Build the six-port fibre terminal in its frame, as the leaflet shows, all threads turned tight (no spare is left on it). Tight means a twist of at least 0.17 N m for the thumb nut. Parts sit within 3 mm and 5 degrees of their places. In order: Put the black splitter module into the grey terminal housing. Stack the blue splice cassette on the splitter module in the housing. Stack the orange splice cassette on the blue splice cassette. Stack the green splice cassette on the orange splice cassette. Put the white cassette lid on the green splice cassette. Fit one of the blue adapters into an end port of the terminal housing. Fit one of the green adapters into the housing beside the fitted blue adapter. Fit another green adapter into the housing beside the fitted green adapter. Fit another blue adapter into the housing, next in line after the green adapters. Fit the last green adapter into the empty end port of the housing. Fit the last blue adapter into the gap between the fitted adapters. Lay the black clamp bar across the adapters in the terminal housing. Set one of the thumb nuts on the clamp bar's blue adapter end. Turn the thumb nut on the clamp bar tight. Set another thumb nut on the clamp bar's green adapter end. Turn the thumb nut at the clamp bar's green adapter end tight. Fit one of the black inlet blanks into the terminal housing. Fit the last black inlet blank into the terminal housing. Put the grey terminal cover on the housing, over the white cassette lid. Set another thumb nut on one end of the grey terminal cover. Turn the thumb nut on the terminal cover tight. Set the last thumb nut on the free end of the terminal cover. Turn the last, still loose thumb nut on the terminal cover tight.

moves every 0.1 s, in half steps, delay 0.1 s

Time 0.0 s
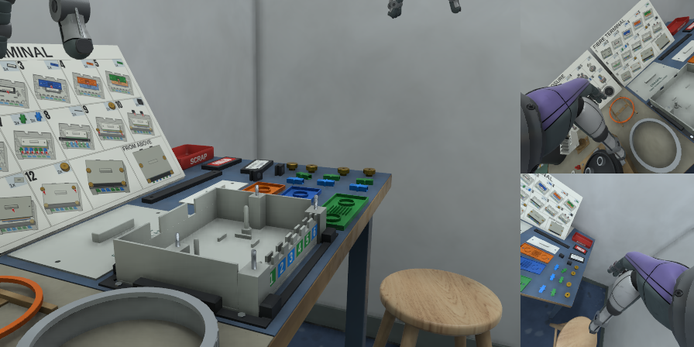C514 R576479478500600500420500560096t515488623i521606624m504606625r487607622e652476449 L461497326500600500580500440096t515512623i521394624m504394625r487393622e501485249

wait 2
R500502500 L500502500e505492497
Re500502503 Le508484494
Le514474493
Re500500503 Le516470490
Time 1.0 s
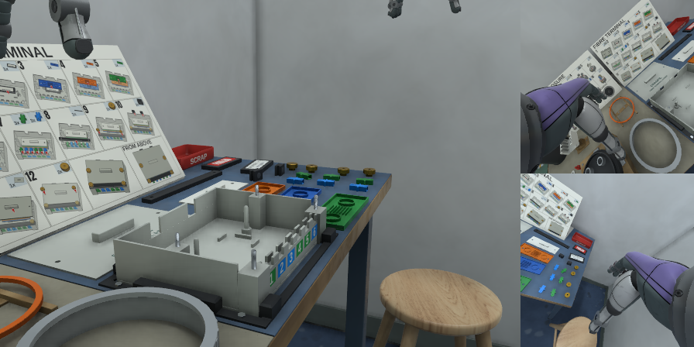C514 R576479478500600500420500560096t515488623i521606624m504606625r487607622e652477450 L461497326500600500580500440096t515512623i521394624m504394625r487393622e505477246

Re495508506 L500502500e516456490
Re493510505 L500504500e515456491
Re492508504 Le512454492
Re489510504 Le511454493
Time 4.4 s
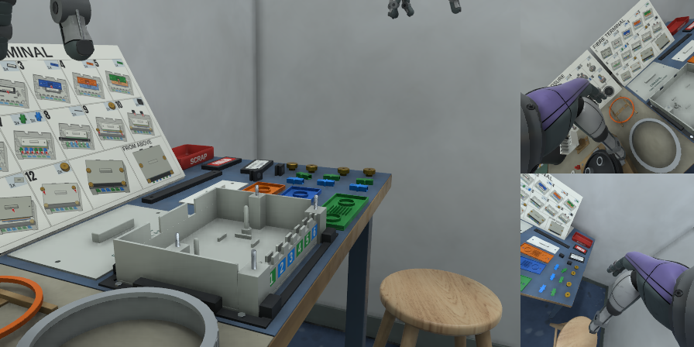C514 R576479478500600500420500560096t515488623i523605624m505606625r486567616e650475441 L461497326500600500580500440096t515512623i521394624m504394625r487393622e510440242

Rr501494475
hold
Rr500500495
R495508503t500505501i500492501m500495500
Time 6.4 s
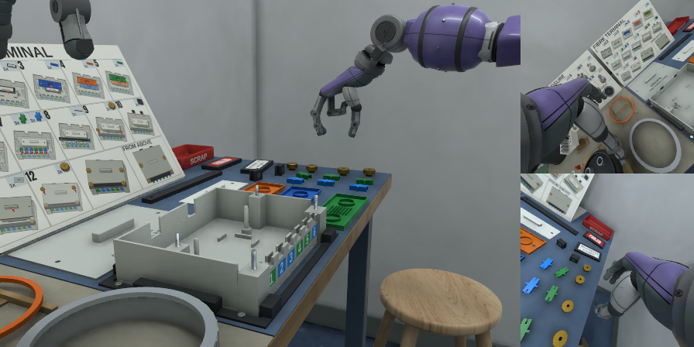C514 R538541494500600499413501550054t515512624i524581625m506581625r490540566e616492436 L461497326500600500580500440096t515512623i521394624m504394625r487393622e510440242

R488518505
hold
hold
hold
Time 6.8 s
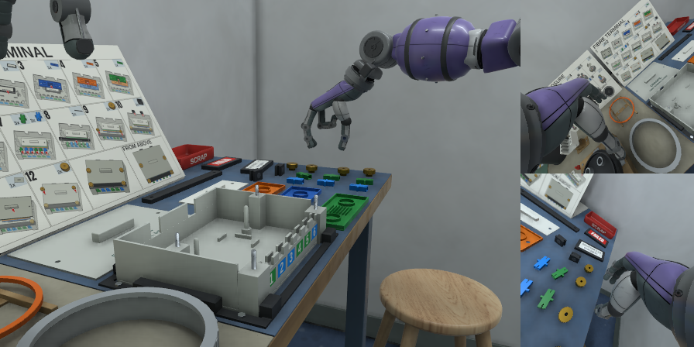C514 R534546495500600500413500549054t515512624i524581625m506581625r490540566e611492435 L461497326500600500580500440096t515512623i521394624m504394625r487393622e510440242

B502499504
B509494517
B518488536
B526484552
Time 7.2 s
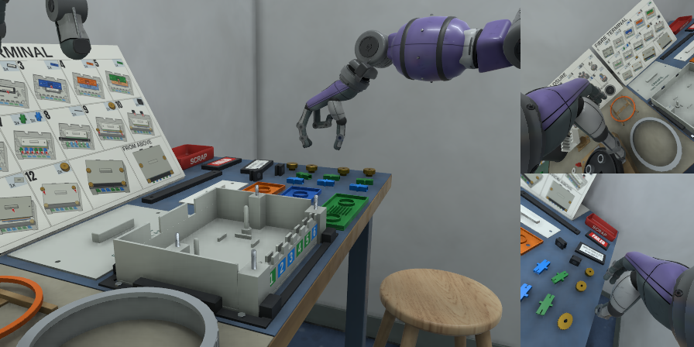C514 R529546495500600500411500546054t515512624i524581625m506581625r490540566e609492437 L461497324500600500582500442096t515512623i521394624m504394625r487393622e511440242

R498506506 B530482558
B528483554
B521487542
B511493523
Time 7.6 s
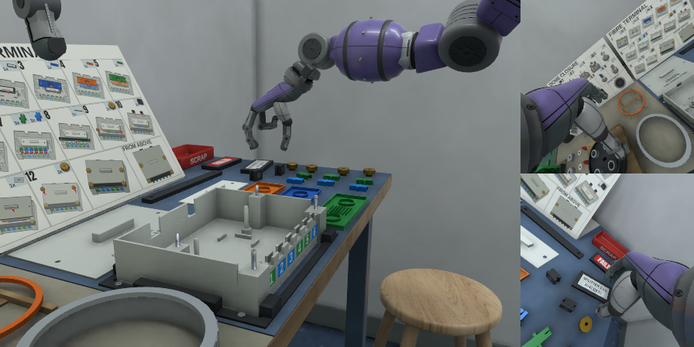C514 R500547496500600500405500532054t515512624i524581625m506581625r490540566e588492449 L458497316500600500590500455096t515512623i521394624m504394625r487393622e521440242

hold
hold
hold
hold
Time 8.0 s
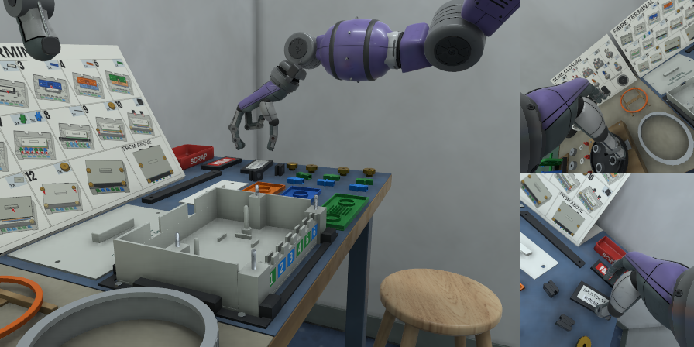C514 R495546495500600500405500530054t515512624i524581625m506581625r490540566e582492452 L459497314500600500591500458096t515512623i521394624m504394625r487393622e524440242

hold
hold
hold
R500512500
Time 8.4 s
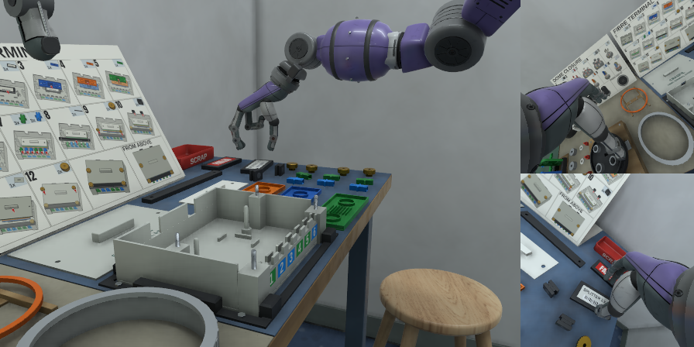C514 R495546495500600500405500530054t515512624i524581625m506581625r490540566e582492452 L459497314500600500591500458096t515512623i521394624m504394625r487393622e524440242

R500526500
R498534499
R498532499
R500518500
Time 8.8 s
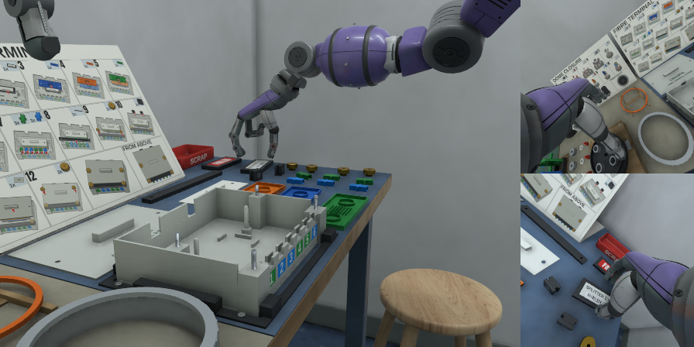C514 R495551495500600500405500530054t515512624i524581625m506581625r490540566e581493451 L459497314500600500591500458096t515512623i521394624m504394625r487393622e524440242

R500506500
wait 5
R500502500
R500504500
R500508500
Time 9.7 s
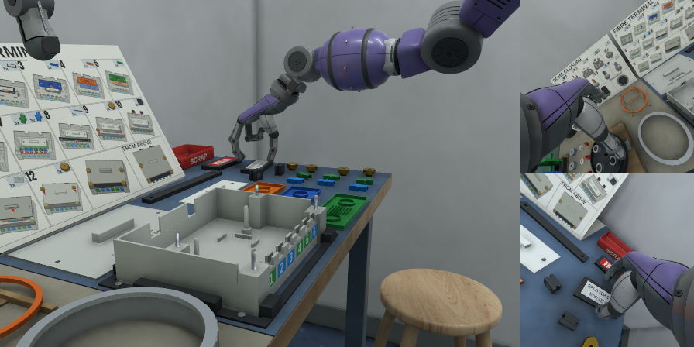C514 R495553495500600500405500530054t515512624i524581625m506581625r490540566e580493451 L459497314500600500591500458096t515512623i521394624m504394625r487393622e524440242

R500510500
R500512500
R500512500
R500510500
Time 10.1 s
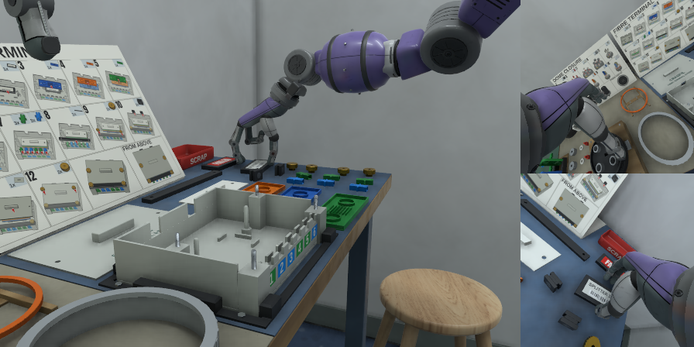C514 R495555495500600500405500530054t515512624i524581625m506581625r490540566e580493450 L459497314500600500591500458096t515512623i521394624m504394625r487393622e524440242

R500508500
R500506500
R500506500
R500506500
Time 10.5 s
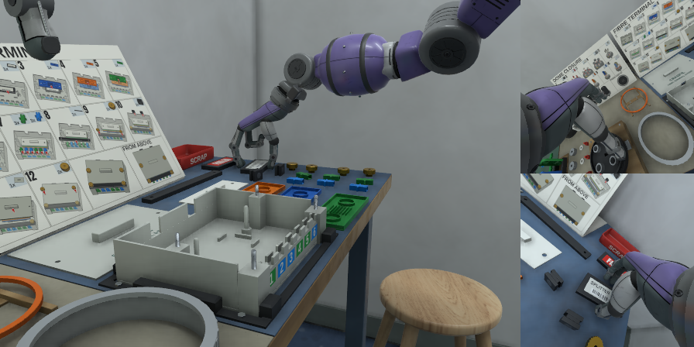C514 R495557495500600500405500530054t515512624i524581625m506581625r490540566e579493450 L459497314500600500591500458096t515512623i521394624m504394625r487393622e524440242

R500500500
Rm500501500
hold
hold
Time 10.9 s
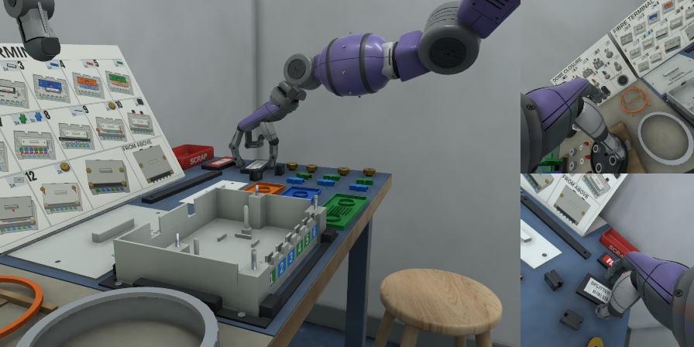C514 R495557495500600500405500530054t515512624i524581625m506581625r490540566e579493450 L459497314500600500591500458096t515512623i521394624m504394625r487393622e523440242

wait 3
R502502501
Rt500503500i500497500m500498500
Rt500505500i500495500m500496500
R500504500i500495500m500496500
Rt500505500i500495500m500496500
Ri500495500m500496500
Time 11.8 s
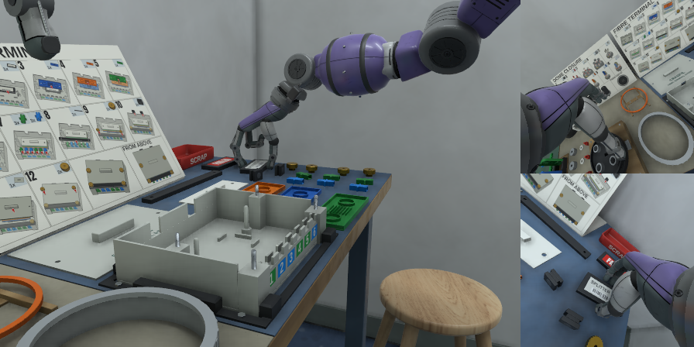C514 R495557495500600500405500530049t515514624i524577625m506578625r490540566e579493450 L459497314500600500591500458096t515512623i521394624m504394625r487393622e524440242

Rt500505500i500495500m500496500
Ri500495500m500496500
Rt500505500i500494500m500496501
Rt500501500i500494500m500501500
Rt500503500i499498500m500499500
R501504498501498498500t500508499i499497499m500497499r500500498
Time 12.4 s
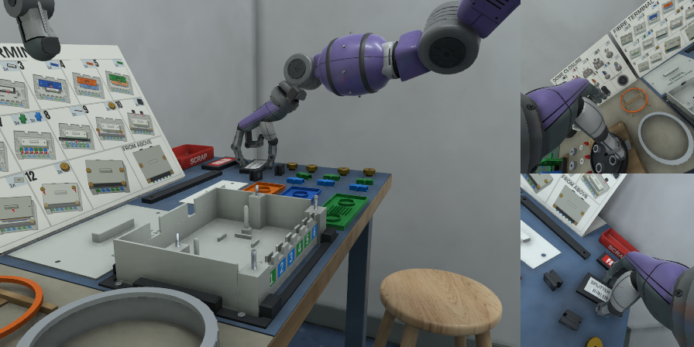C514 R495557495500600500405500530043t515515625i524572626m506573625r490540566e579493450 L459497314500600500591500458096t515512623i521394624m504394625r487393622e524440242

Rt500512499i499496499m500495499r500500497
R503502500m500496499r500500497
R502488501i500493499m500495499r500500497
R500470497t500511498r500500497
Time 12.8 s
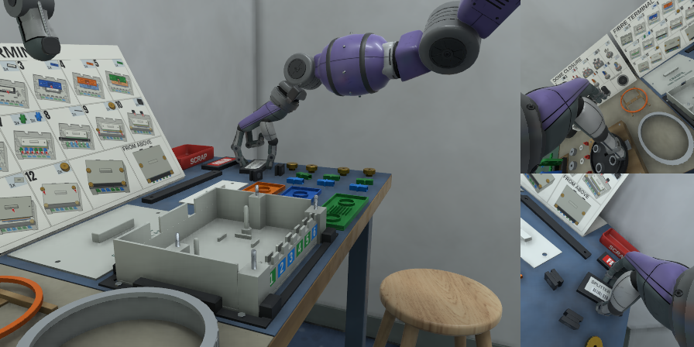C514 R495557495500600500404500529041t515517625i524573626m506573625r490540563e579493450 L459497314500600500591500458096t515512623i521394624m504394625r487393622e524440242

R498450477500502500500
R495442452t501511498i499494499r500501497
R494450425500502500500
R492464403500502500500
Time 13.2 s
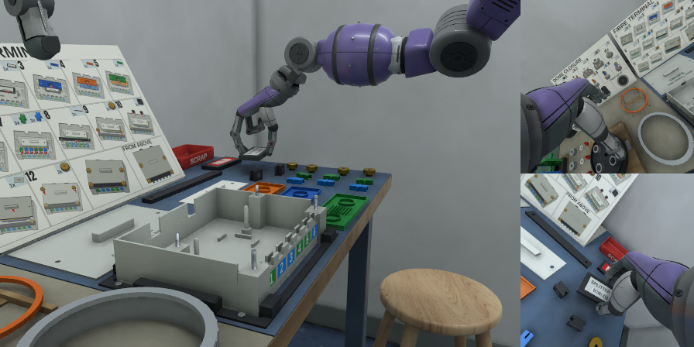C514 R495547489500600501405500530041t515517624i524572626m506573625r490541559e584494450 L459497314500600500591500458096t515512623i521394624m504394625r487393622e524440242

R491480391498504499500r500501497
R489484390
R491486391500504500500
R492488387
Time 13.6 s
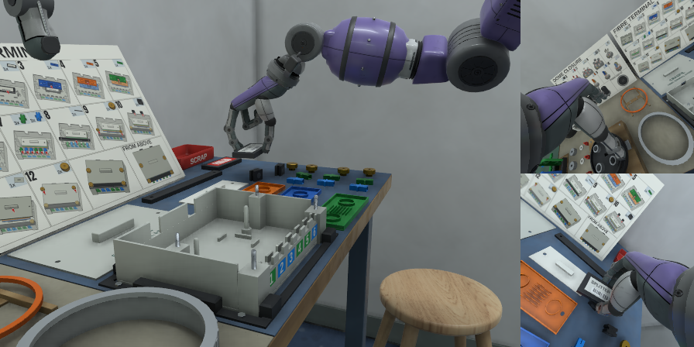C514 R493542467500600501405500532041t515517624i524572626m506573625r490542556e589500445 L459497314500600500591500458096t515512623i521394624m504394625r487393622e524440242

R492486390499502502500
R490486389498502499500
R491488391498504499500
R489488387498504499500
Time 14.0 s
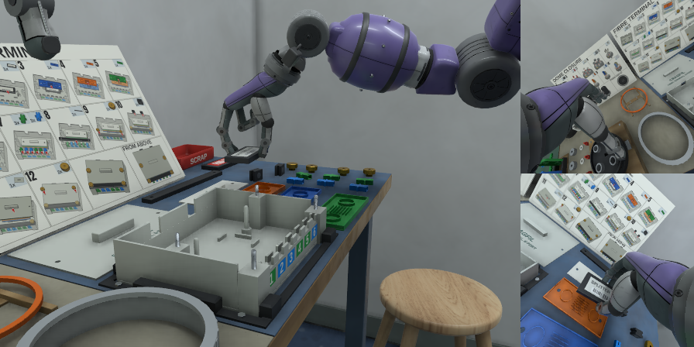C514 R492539444500600501406500535041t515517624i524572626m506573625r490542556e588506437 L459497314500600500591500458096t515512623i521394624m504394625r487393622e523440242

R492488390
R490486389500502500500
R490486389500504500500
R490486389e468502466
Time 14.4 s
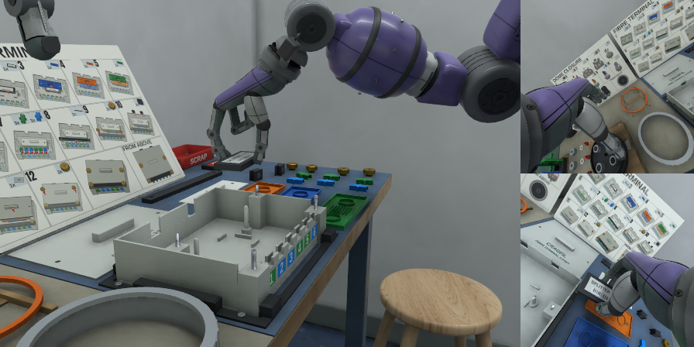C514 R490537422500600500407500537041t515517624i524572626m506573625r490542556e584511426 L459497314500600500591500458096t515512623i521394624m504394625r487393622e523440242

R490486389500502500500e461490494
R491488391500504500500e452484502
R492494390e453492475
R492500390498504499500e461500447
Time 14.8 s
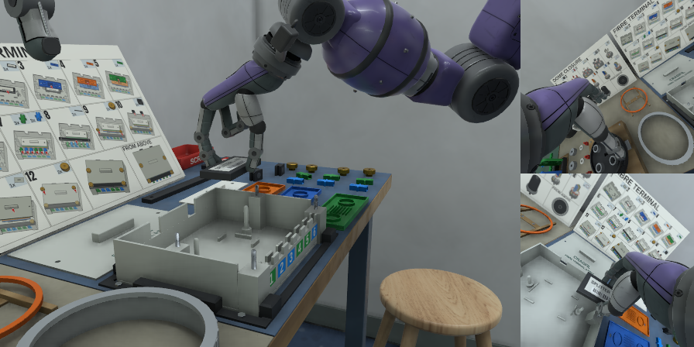C514 R488534399499600501408499540041t515517624i524572626m506573625r490542556e577510421 L459497315500600500591500458096t515512623i521394624m504394625r487393622e523440242

R492520408
R496538429t502511499r500501500
R498544462
R499538486500500500500
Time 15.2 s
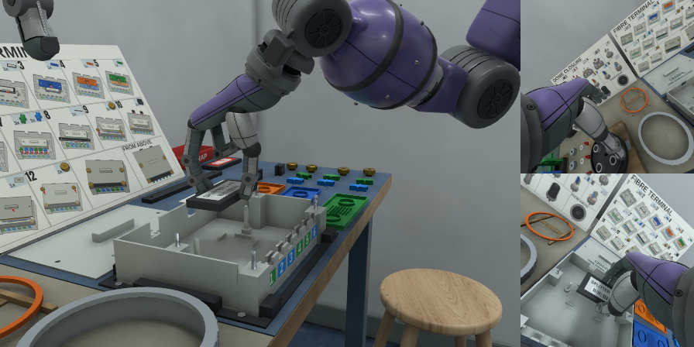C514 R487539382500600500409500541041t516517625i524572626m506573625r490543556e572510411 L459497314500600500591500458096t515512623i521394624m504394625r487393622e524440242

R500524500
hold
hold
hold
hold
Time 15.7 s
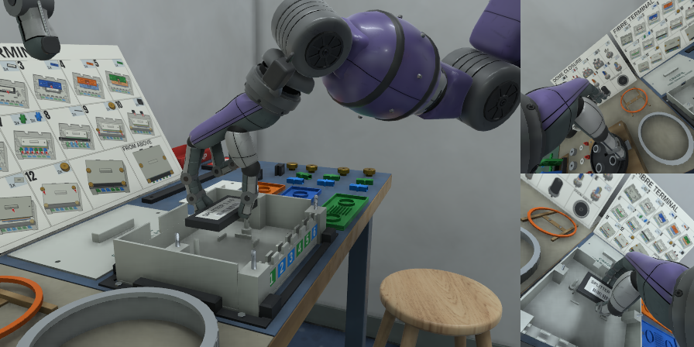C514 R487543381500600500409500541041t516517625i524572626m506572625r490543556e573511409 L459497314500600500591500458096t515512623i521394624m504394625r487393622e524440242

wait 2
R500510503
R499520504
R499536504
R500546503
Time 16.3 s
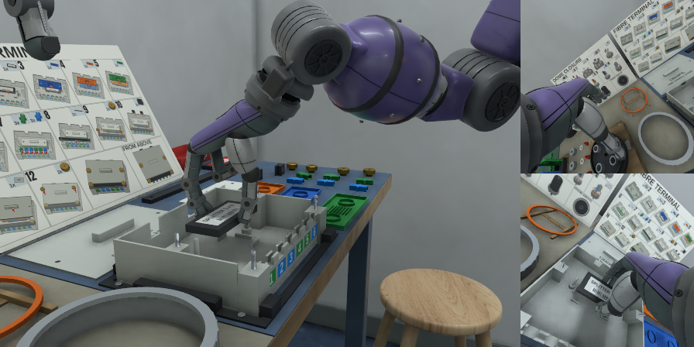C514 R487545382500600500409500541041t516517625i524572626m506572625r490543556e573511409 L459497314500600500591500458096t515512623i521394624m504394625r487393622e524440242

R502544501
R500532500
R499514502
R500506500
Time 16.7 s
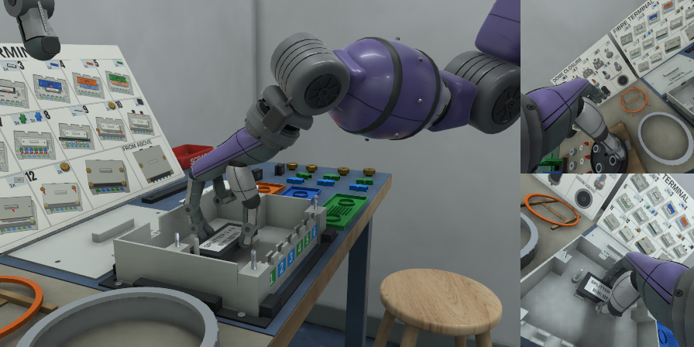C514 R487553382500600500409500541041t516517625i524572626m506572625r490543556e575512409 L459497314500600500591500458096t515512623i521394624m504394625r487393622e524440242

hold
R500500500500498500500
Rt500511498
hold
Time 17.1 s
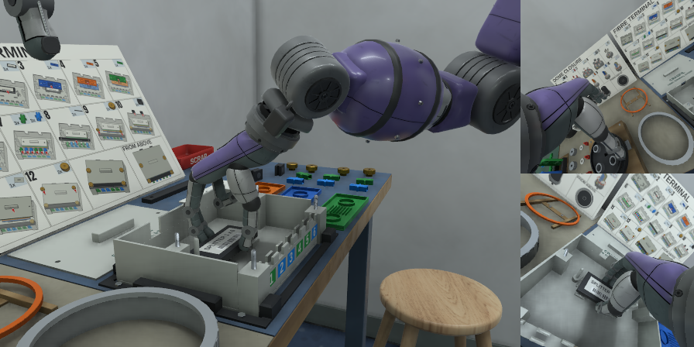C514 R487554382500600500409500541041t516517625i524572626m506572625r490543556e575512409 L459497314500600500591500458096t515512623i521394624m504394625r487393622e524440242

hold
hold
R498502499
R498506499
R498506499
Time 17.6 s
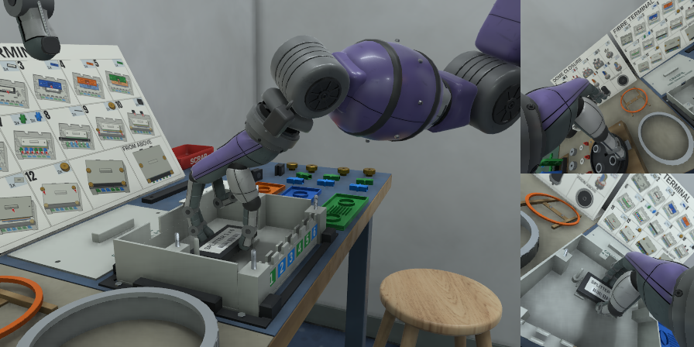C514 R487554382500600500409500540041t515517624i524572626m506572625r490543556e575512409 L459497314500600500591500458096t515512623i521394624m504394625r487393622e524440242

R500506500
R500506500
R500508500
R500506500
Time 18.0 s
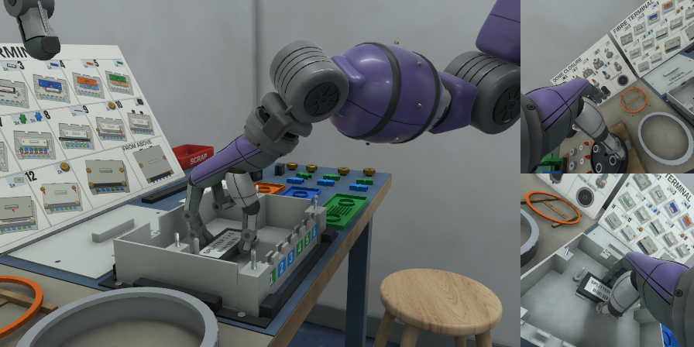C514 R487555382500600500409500541041t516517624i524572626m506572625r490543556e575512409 L459497314500600500591500458096t515512623i521394624m504394625r487393622e524440242

R500504500500498500500
hold
hold
Rt500508499i500496499m500496499
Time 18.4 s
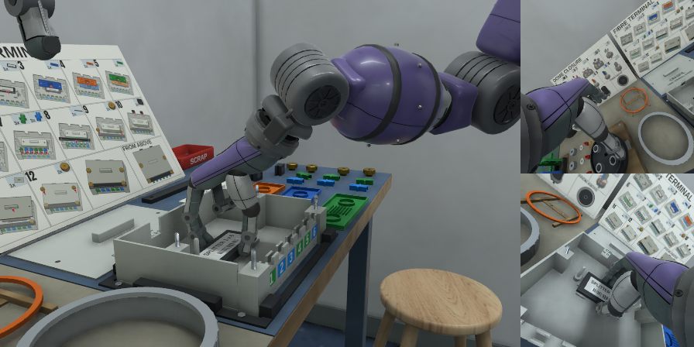C514 R486556382500600500408500540041t516516624i524572626m506572625r490543556e576512409 L459497314500600500591500458096t515512623i521394624m504394625r487393622e524440242

Rt500503500i500499500m500499500
Rt500499500i500501500m500501500
Rt500499500i500502500m500502500
Rt500499500i500503500m500502500
Rt500498500i500503500m500503500
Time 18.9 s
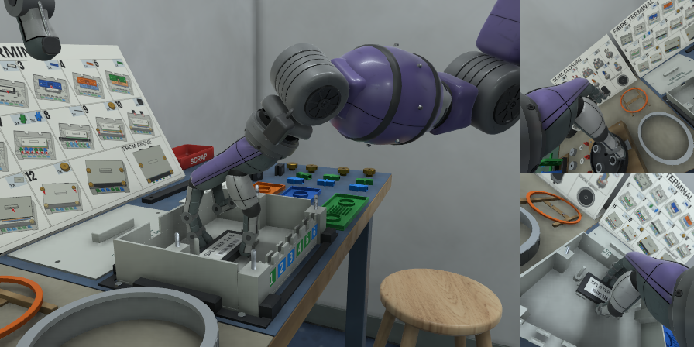C514 R486556382500600500408500540044t516514624i524573625m506573625r490543556e576512409 L459497314500600500591500458096t515512623i521394624m504394625r487393622e524440242

Rt500495500i500508500m500508500r500499501
Ri500509500m500508500r500499505
Ri500508500m500507500r500497506
Rt500499500i500505500r500498507
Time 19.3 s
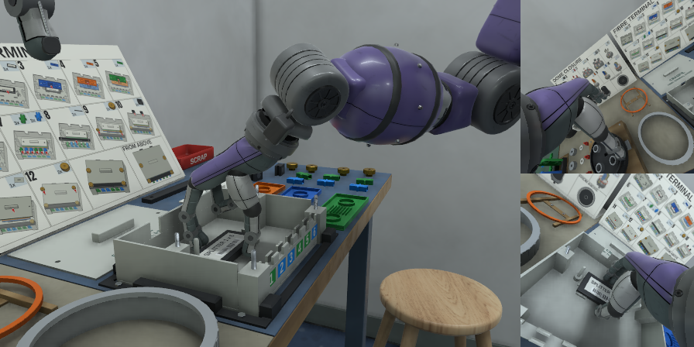C514 R486556382500600500408500540055t515510624i524581625m506580625r490542559e576512409 L459497314500600500591500458096t515512623i521394624m504394625r487393622e524440242

Rt500501500r500499505
Rt500505500i500499500m500499500
R500498500t500512499i500494500m500495500r500501500
R500482500t501520497i499490499m500491498r500500497e494496508
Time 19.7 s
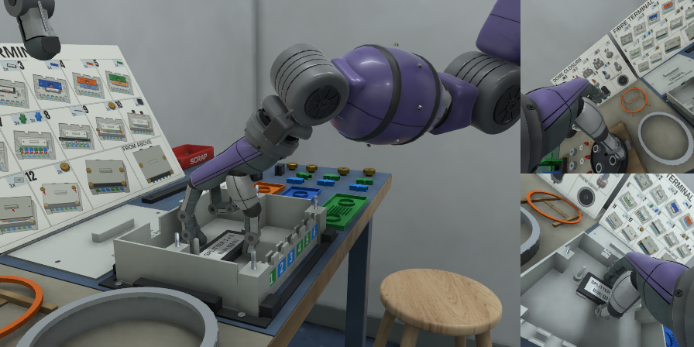C514 R487556382500600500408500540055t516512624i524583625m506582625r490540565e576512409 L459497314500600500591500458096t515512623i521394624m504394625r487393622e524440242

R499462502t501522496i499488499m500489498r500500497
R497430503t499493501i500503501m500503501r500499502
R499408504i501506501m500506502
R506400515t499481501i501511500m500512501r500500503
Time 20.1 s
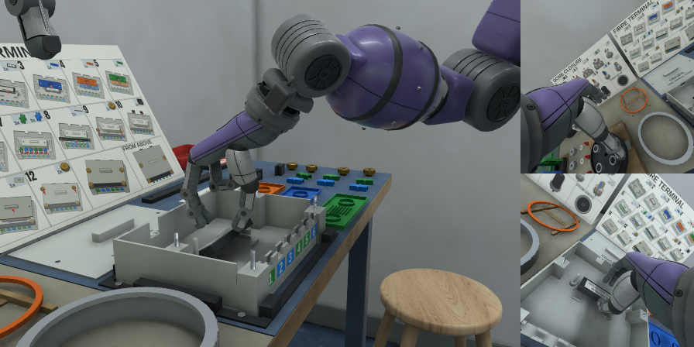C514 R487546382500600500408500540041t515521624i523576626m506576625r490540564e574512410 L459497314500600500591500458096t515512623i521394624m504394625r487393622e524440242

R516406531t500490500i500508500m500508500
R531434559e512492549
R542474581m500502500
R546510595
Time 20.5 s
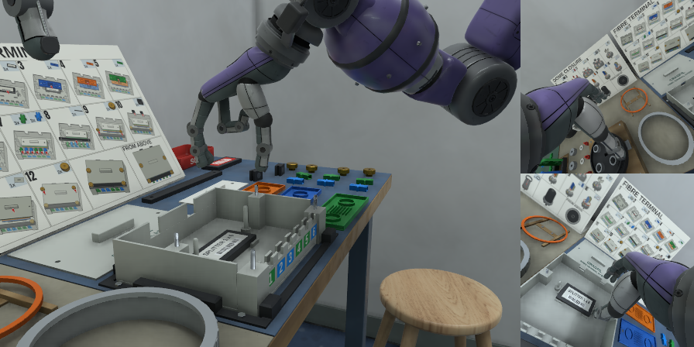C514 R491530391500600500408500540064t515507624i523586626m506586625r490540566e573510415 L459497314500600500591500458096t515512623i521394624m504394625r487393622e524440242

R548530593
R549540592500498500500
R547542591
R546546592e578484559
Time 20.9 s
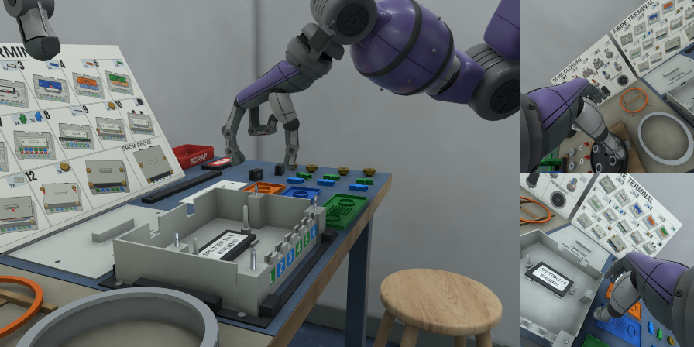C514 R501536410500600500408500539064t515507624i523586626m506586625r490540566e587510428 L459497314500600500591500458096t515512623i521394624m504394625r487393622e524440242

R544546588e574478555
R544550588
R540550577
R530550555
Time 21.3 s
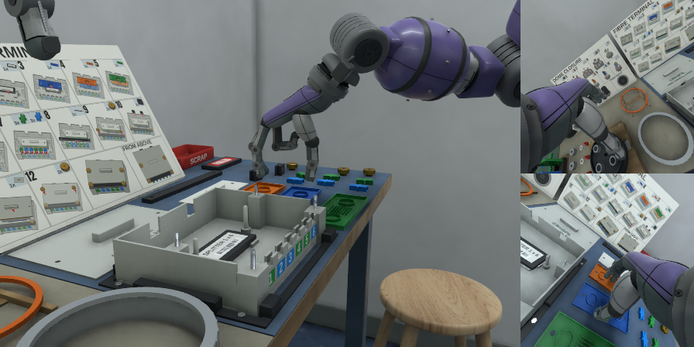C514 R509545428500600500408500539064t515507625i523586626m506586625r490540566e602506439 L459497314500600500591500458096t515512623i521394624m504394625r487393622e524440242

R516544528
R505528509
hold
hold
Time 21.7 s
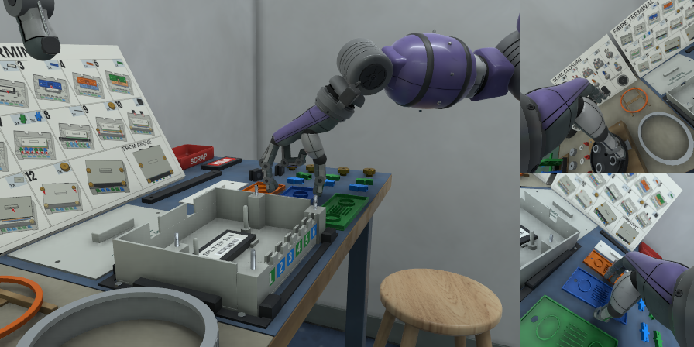C514 R512553433500600500408500539064t515507625i523586626m506586625r490540566e609504441 L459497314500600500591500458096t515512623i521394624m504394625r487393622e524440242

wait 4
R500502500
R499504502
R500506500
R500510500
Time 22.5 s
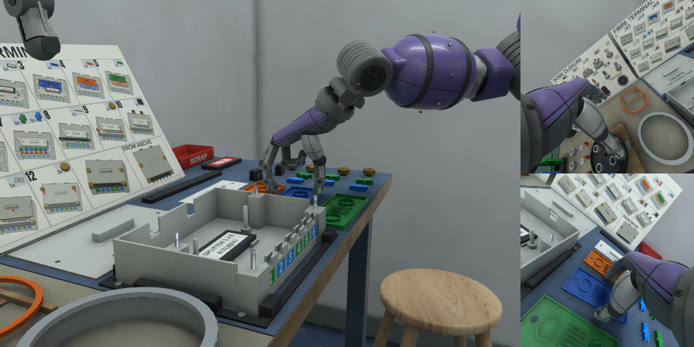C514 R512553433500600500408500539064t515507625i523586626m506586625r490540566e609504441 L459497314500600500591500458096t515512623i521394624m504394625r487393622e524440242

R500512500
R500512500
R500512500500498500500
R500510500
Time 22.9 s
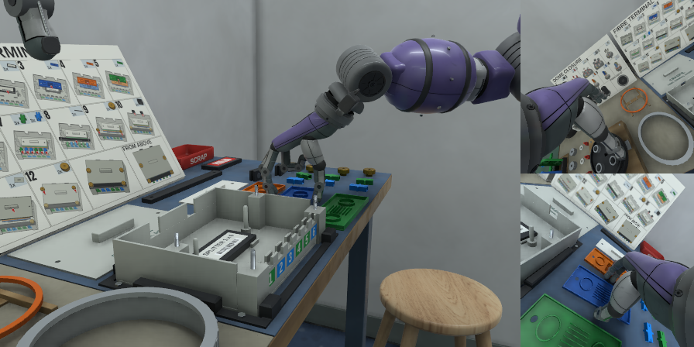C514 R512555433500600500408500539064t515507625i523586626m506586625r490540566e609505441 L459497314500600500591500458096t515512623i521394624m504394625r487393622e524440242

R500506500
R500506500
R500506500
R500506500
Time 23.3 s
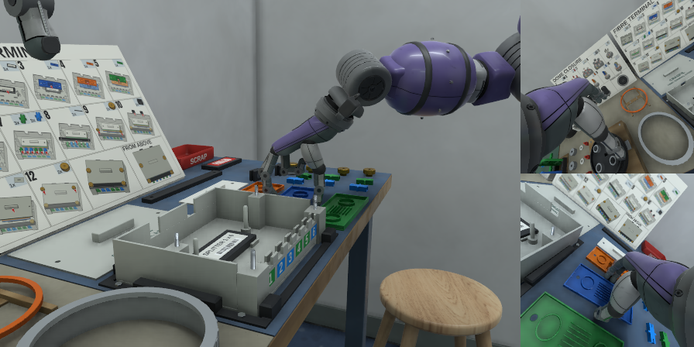C514 R512557433500600500408500538064t515507625i523586626m506586625r490540566e609505440 L459497314500600500591500458096t515512623i521394624m504394625r487393622e524440242

R500500500
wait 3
Ri501501499
hold
hold
R500502500
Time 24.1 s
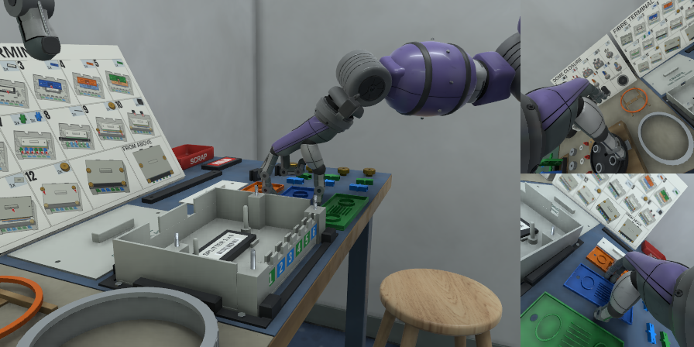C514 R512557433500600500408500538064t515507624i524587625m506586625r490540566e609505440 L459497314500600500591500458096t515512623i521394624m504394625r487393622e524440242

R500504500t500504500i499494501m500496500
Rt500505500i499493501m500495500
hold
Rt500504500i500495500m500495500
Rt500504500m500495500
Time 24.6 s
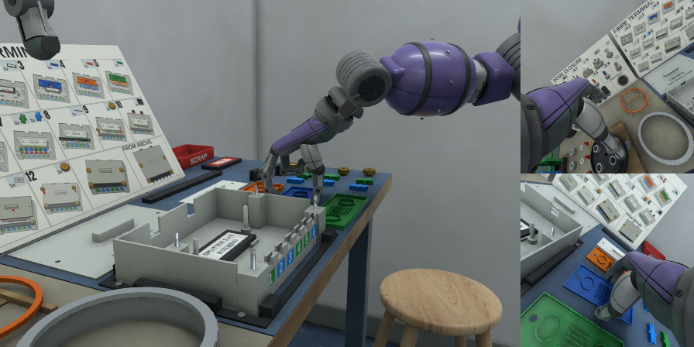C514 R512557433500600500408500538058t515510624i524583626m506582625r490540566e609505440 L459497314500600500591500458096t515512623i521394624m504394625r487393622e524440242

Rt500499500m500501500
Ri500495500m500501500
Rt500503500i500499500m500498500
Rt501509499i500497499m500495499r500500498
Rt501511499i500496499m500495499r500500497
R503500500r500500497
R500484500t501510500i499495500m500494500r500500497
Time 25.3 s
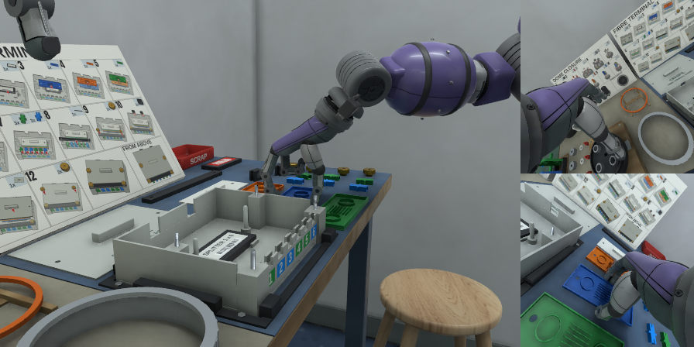C514 R512557433500600500408500538054t515511624i524580625m506580625r490540564e609505440 L459497314500600500591500458096t515512623i521394624m504394625r487393622e524440242

R500462500r500500497
R498434499m500494499r500500497
R496418492
R484412472t500511499m500495499r500501497
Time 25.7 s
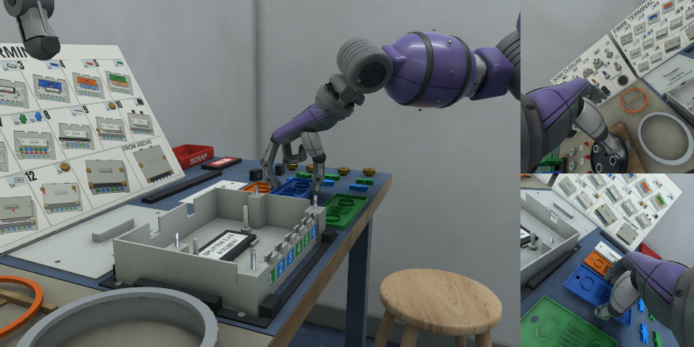C514 R512550433500600500408500538054t515511625i523580625m506579626r490540560e609504442 L459497314500600500591500458096t515512623i521394624m504394625r487393622e524440242

R473418447
R462440423500502500500
R455464409r500501498
R452484401500502500500e419522444
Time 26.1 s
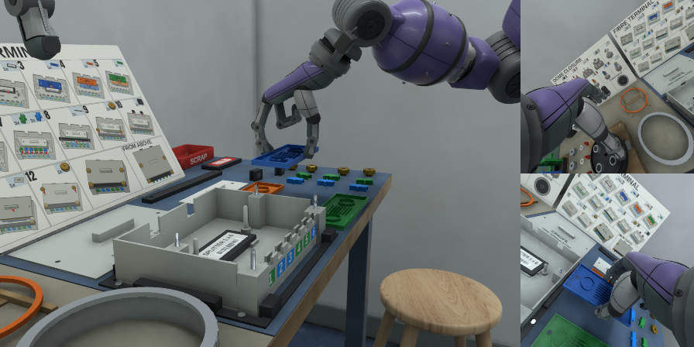C514 R508534424500600500408499539054t515511624i523579625m506579626r490541558e599505440 L459497314500600500591500458096t515512623i521394624m504394625r487393622e524440242

R450494400498502499500
R450500400
R450502400500502500500
R452508398
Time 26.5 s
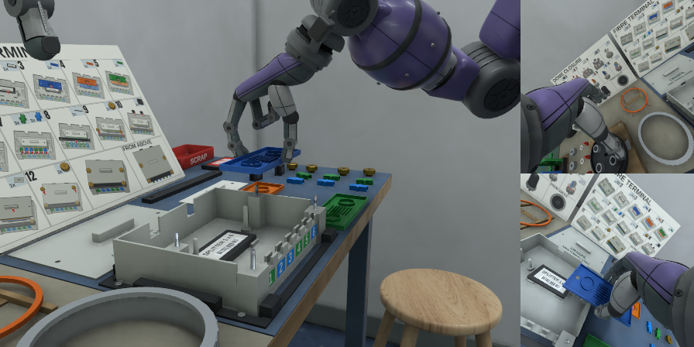C514 R498532404500600500408500540054t515511624i523579625m506579626r490542556e583510427 L459497314500600500591500458096t515512623i521394624m504394625r487393622e523440242

R456518405
R464534424
R473546447500502500500e482500465
R486548473
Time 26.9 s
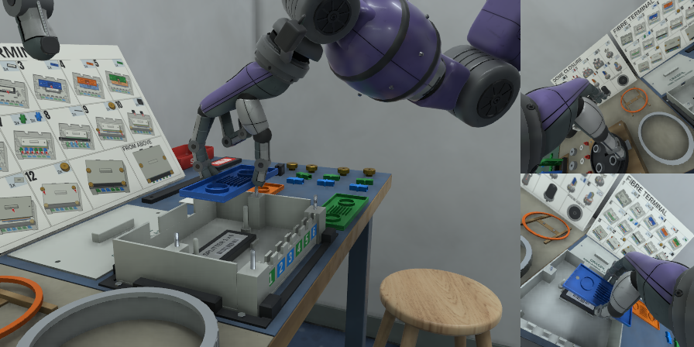C514 R489536385500600500409500541054t515511624i523580625m506579626r490542556e573510413 L459497314500600500591500458096t515512623i521394624m504394625r487393622e523440242

R496536492
R502522501
Rt499510499r500501500
hold
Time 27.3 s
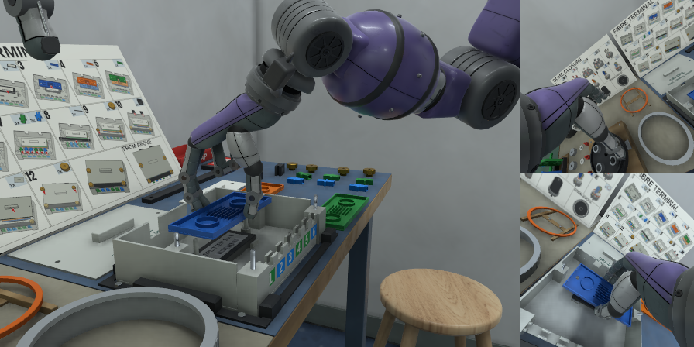C514 R487543381501600500409500542054t515511624i523580625m506579626r490542556e573511410 L459497314500600500591500458096t515512623i521394624m504394625r487393622e524440242

hold
hold
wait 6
R497502500
hold
